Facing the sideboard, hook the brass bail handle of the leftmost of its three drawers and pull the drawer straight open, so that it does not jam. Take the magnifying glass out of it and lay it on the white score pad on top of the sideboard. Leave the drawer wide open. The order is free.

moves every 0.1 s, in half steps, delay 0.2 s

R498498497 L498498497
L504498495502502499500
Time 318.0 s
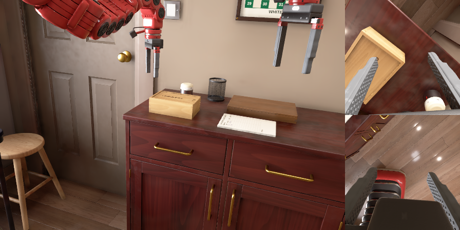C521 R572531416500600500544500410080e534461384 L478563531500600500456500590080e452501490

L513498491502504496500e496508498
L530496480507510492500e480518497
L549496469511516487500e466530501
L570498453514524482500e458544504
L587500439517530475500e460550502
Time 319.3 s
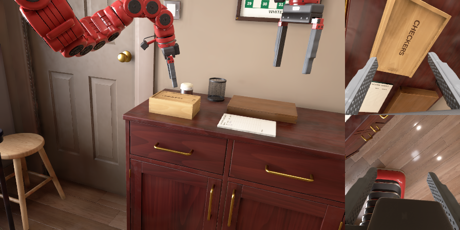C521 R572531416500600500544500410080e534461384 L501565508521596519484484598080e441515484

L513534356523520501500e511526430
L513534359523520501481e521528427
L504542370525520504500
L497550388528518504486
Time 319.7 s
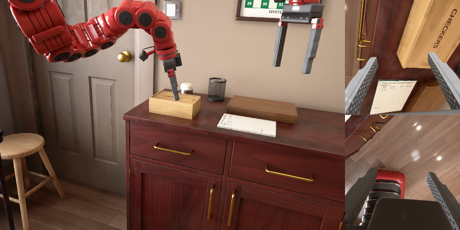C521 R572531416500600500544500410080e534461384 L504571487524593529494472596075e441520474

L482568411533518508500e507558418
L468584437536518511486e493572420
L454600454539518513500e481588420
L444606472542516514500e472586429
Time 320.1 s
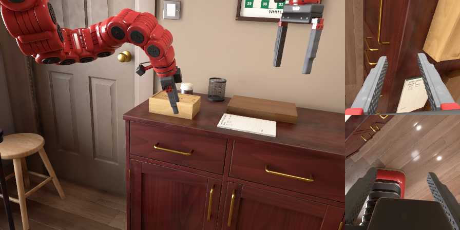C521 R572531416500600500544500410080e534461384 L504578469526588540504458591048e443525463

L441606481543516515500
L443598487541514515500
L454578492534514512500
L466556495526510508500
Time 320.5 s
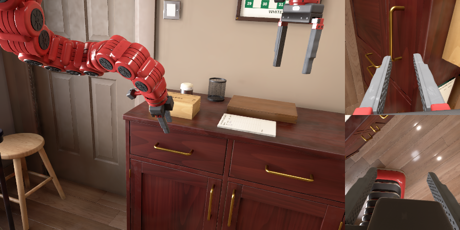C521 R572531416500600500544500410080e534461384 L496597463523579557516439578034e439540449

L478534497516506505500
hold
hold
hold
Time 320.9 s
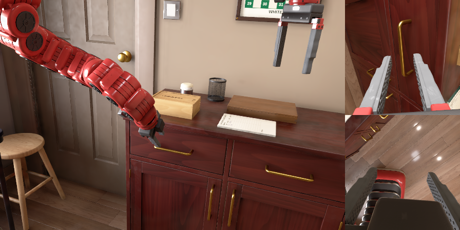C521 R572531416500600500544500410080e534461384 L491606462523571566523430567034e438545446

L497500500
hold
hold
hold
hold
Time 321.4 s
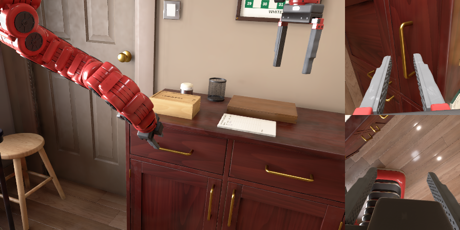C521 R572531416500600500544500410080e534461384 L491606462523571567523429567034e438545446

L496496498
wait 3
L498498501500500500495
L502502503
L507508510500500500490
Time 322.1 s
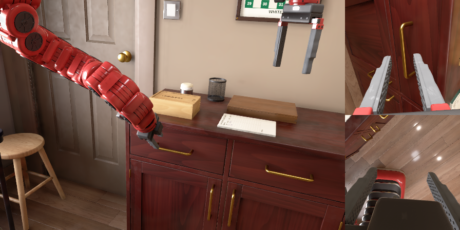C521 R572531416500600500544500410080e534461384 L491606462523571567523429567034e438545446

L519522519
L531536529
L542550541502502499500
L550560550
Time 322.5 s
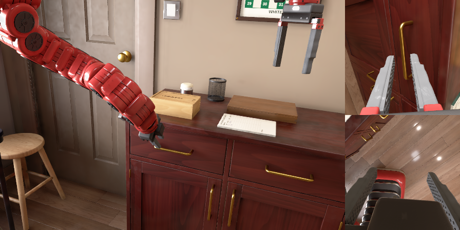C521 R572531416500600500544500410080e534461384 L493609464522571567523430567024e439546446

L548560552
L540556548
L529548543
L520538537
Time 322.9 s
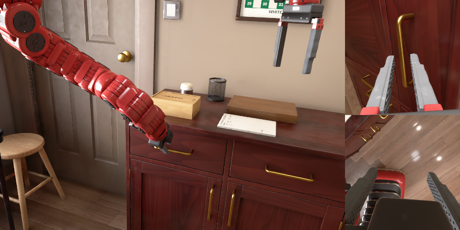C521 R572531416500600500544500410080e534461384 L499617471522570567523429566024e443549446

L513530528
L507520520499502498476
L502512513
hold
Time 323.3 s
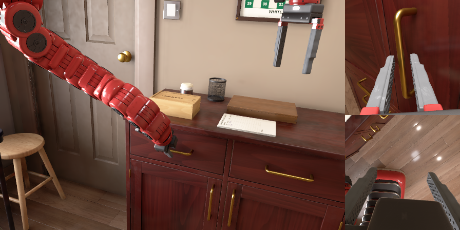C521 R572531416500600500544500410080e534461384 L503623477523570567523429566024e445552445

hold
hold
hold
L496500495
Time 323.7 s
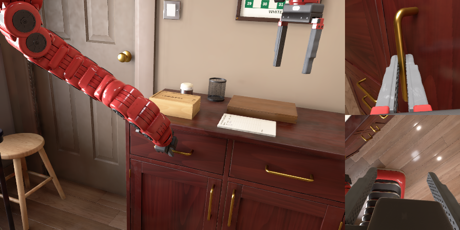C521 R572531416500600500544500410080e534461384 L503625477524571567523429567010e445553445

L493500488
L487500469
L479500448
L471500424
L465500409
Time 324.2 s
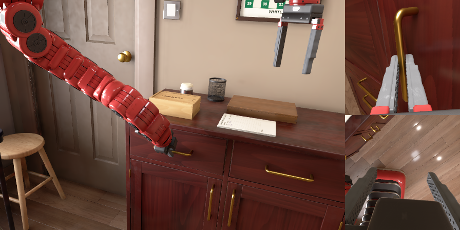C521 R572531417500600500544500410080e534461384 L502625474524570567523429566010e444554444

L460500388
L456502376
L453502368
L451502362
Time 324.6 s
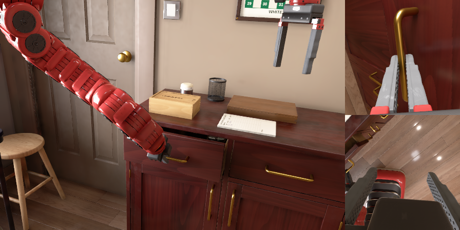C521 R572531416500600500544500410080e534461384 L498624462524570567523429566010e442555440

L451502362
L451502362
L450502361
L451504362
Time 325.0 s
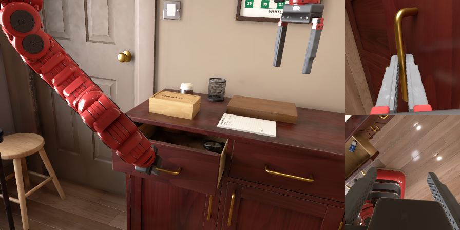C521 R572531416500600500544500410080e534461384 L491624443524570568522428566010e440559428

L452504371e468522392
L456502383e457524390
L461502397e451520397
L465502409e460512408
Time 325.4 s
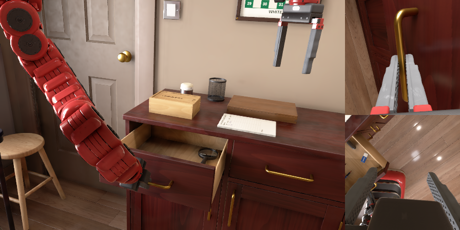C521 R572531416500600500544500410080e534461384 L484624423524570568522428566010e438562414

L471504427e470506425
L478504444e478502447
L484504462e487502465
hold
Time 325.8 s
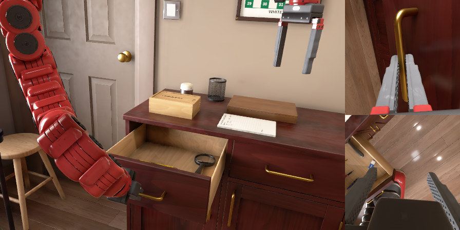C521 R572531416500600500544500410080e534461384 L480624411524570568522428566010e431564399

hold
hold
hold
L498498501500500500500
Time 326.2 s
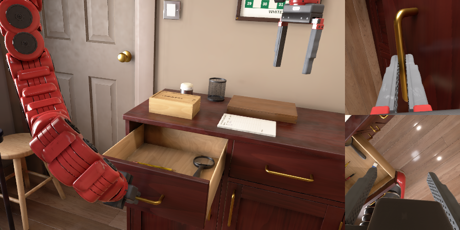C521 R572531416500600500544500410080e534461384 L479624408524570568523428566010e429564395

hold
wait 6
L498498501500500500518
hold
hold
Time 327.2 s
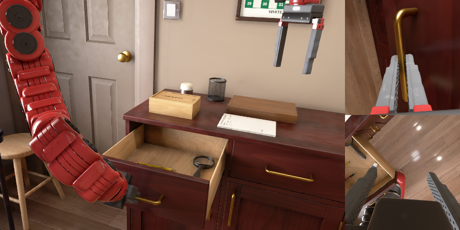C521 R572531416500600500544500410080e534461384 L479624408524570568523428566010e429564395

L499498498
hold
L497496492
L494492485498500501500e490498483
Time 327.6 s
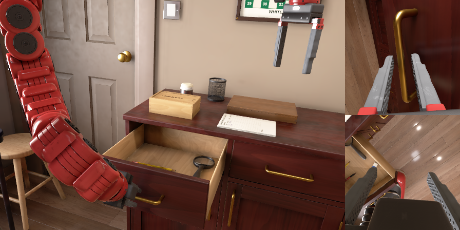C521 R572531416500600500544500410080e534461384 L479624408524570568523428566028e429564395

L491480474500502503500e479496465
L492464469502504506505e469490448
L495446466506510511500e470482435
L500432470510514517507e474472427
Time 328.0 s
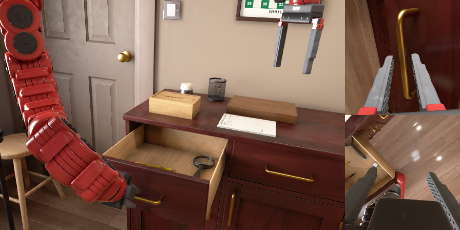C521 R572531416500600500544500410080e534461384 L478623406524570567524429566028e428564393

L508422477515520524500e485466426
L515416484520524530504e497460428
L520414490522530533500e505460436
L523416498523532535504e508464447
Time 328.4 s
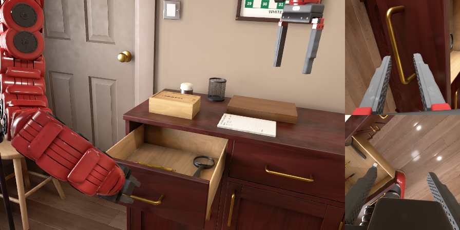C521 R572531416500600500544500410080e534461384 L478614401523569569535428561038e424561384

L526420515524534532500e502472466
L530424537525536527500e492480486
L535430564524540522500e479486505
L538440586523542521500e467488519
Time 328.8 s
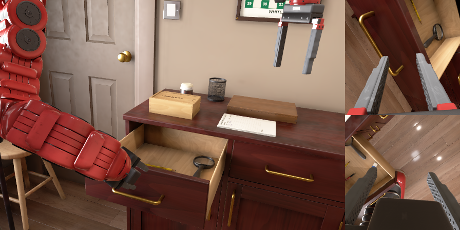C521 R572531416500600500544500410080e534461384 L483600402523564573558431542043e424554375

L544458600521544522500e473496530
L549476603519542523500e488504541
L554502600517540527500
L559526590515538531500
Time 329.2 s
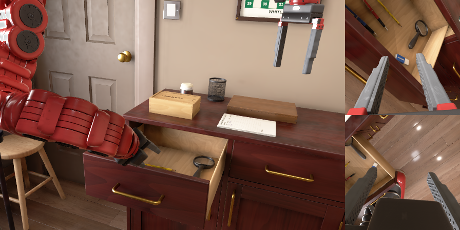C521 R572531416500600500544500410080e534461384 L489593413531561573571434524043e420553376

L563546583512536536500
L565558579510536537500
L567564577510534540500
L567566577510534540500
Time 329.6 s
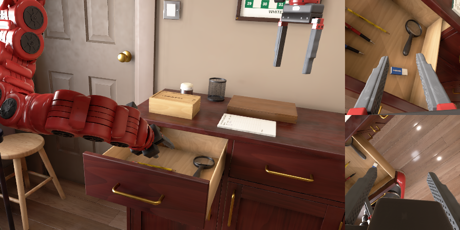C521 R572531416500600500544500410080e534461384 L498597427534560572585447504043e424555383

L567566577508534541500
L567564577508534541500
L565566579506534542500
L564566580508532541500
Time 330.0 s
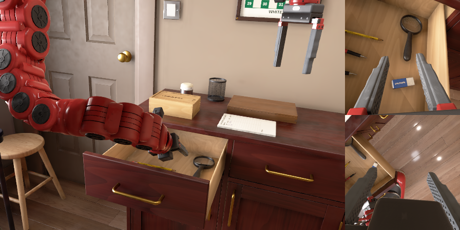C521 R572531416500600500544500410080e534461384 L510608440533564570594469484043e438559394

L560564575507530540500
L554556570506528535500
L542548556504524529500
L532534541501518522500
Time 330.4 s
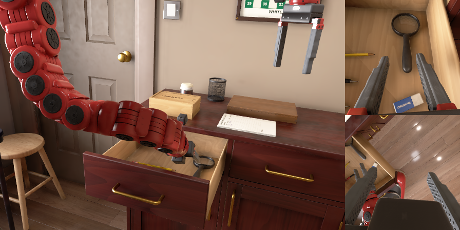C521 R572531416500600500544500410080e534461384 L519617451529567569594491469043e450561403

L517520527
L507512512498506507500
hold
hold
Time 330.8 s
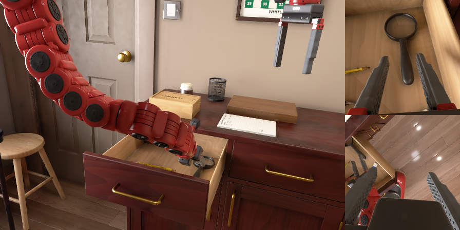C521 R572531416500600500544500410080e534461384 L524622456528568567592500462043e456560407

hold
L500498500500500500500
hold
L500500503
L502506509
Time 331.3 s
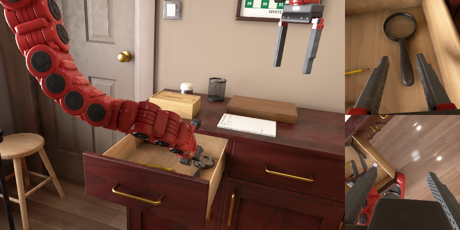C521 R572531416500600500544500410080e534461384 L524622456528569567592500461043e456560408

L507514520
L514530537502500499500
L521544549502500499497
L523556558
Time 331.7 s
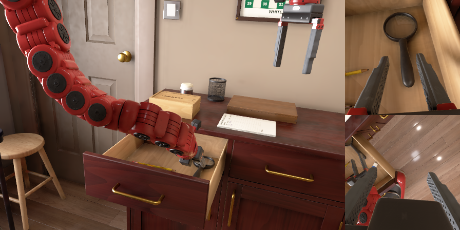C521 R572531416500600500544500410080e534461384 L524623457528569567592500461043e457560409

L522556556
L518546549
L508536534
L504522522
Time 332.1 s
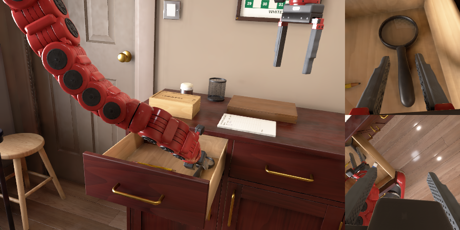C521 R572531416500600500544500410080e534461384 L529630465528567568592501461040e465559415

L499514513
hold
hold
hold
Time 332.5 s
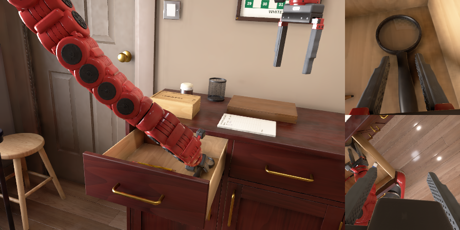C521 R572531416500600500544500410080e534461384 L530635470529568568592500461040e472557419

L496498501500500500460
hold
hold
hold
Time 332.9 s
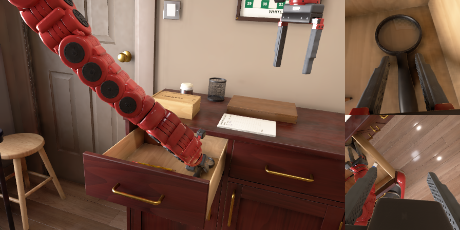C521 R572531416500600500544500410080e534461384 L530636470529568567592500461039e473556419

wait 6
L497496500
hold
hold
L496490498
L496484495
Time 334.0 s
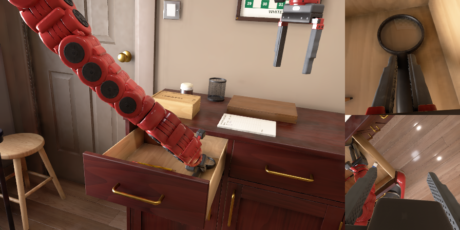C521 R572531416500600500544500410080e534461384 L530636470529568568592500461016e473556419

L493468488
L488452477497500500500
L481434457496502501500
L467420442494500502500
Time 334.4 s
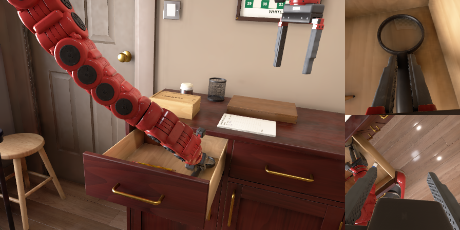C521 R572531416500600500544500410080e534461384 L530634469528569567592501461016e470557419

L461410424494500502500
L456412413492498503500
L454424404492498506500
L461436410494498505500
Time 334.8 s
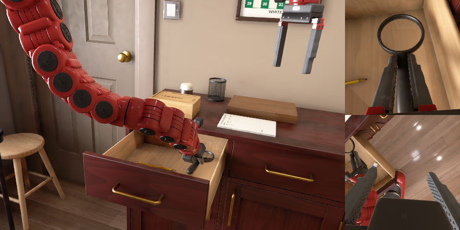C521 R572531416500600500544500410080e534461384 L525622460528572564592499460016e459560413

L466456423494500505500e478480439
L477468442e487484455
L488480464
hold
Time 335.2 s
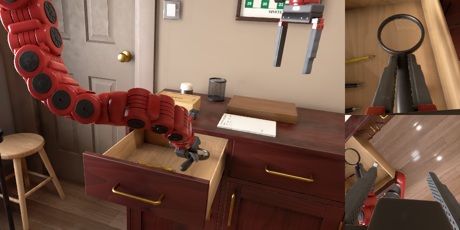C521 R572531416500600500544500410080e534461384 L519613447526575561592500461016e452557403

hold
hold
L497496500
hold
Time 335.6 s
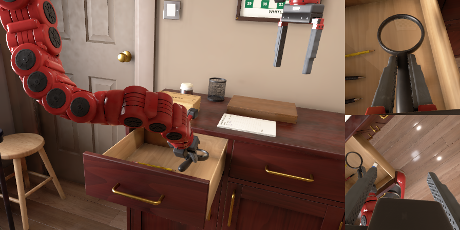C521 R572531416500600500544500410080e534461384 L518612444526576560592500460016e451556399

L497494500
L502486499
L506472498502502499500
L512448496503506498500
L518422494506510498500
L526400495508516497500
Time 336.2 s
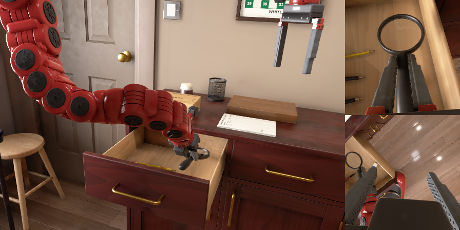C521 R572531416500600500544500410080e534461384 L519609444527575560591499460016e451555399

L537388503508520497500
L550394518509526496500
L564408537509530496500
L578432559509536496500
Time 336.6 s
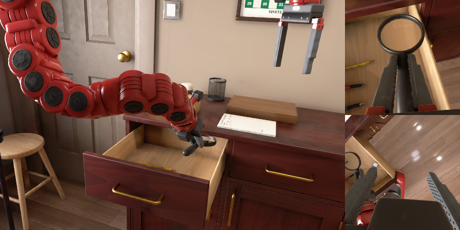C521 R572531416500600500544500410080e534461384 L524594444534573559587500451016e452551398

L588452579506542495500
L596466593505546494500e542494588
L598474599505548494500e545494598
L601482597505548494500
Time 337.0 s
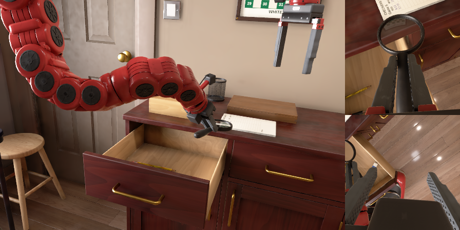C521 R572531416500600500544500410080e534461384 L535586452544571555578501437016e456549403

L604486594504546495500
L610490588502546496500e557482642
L610492588500544497500e560472655
L599496581499542498500e556466647
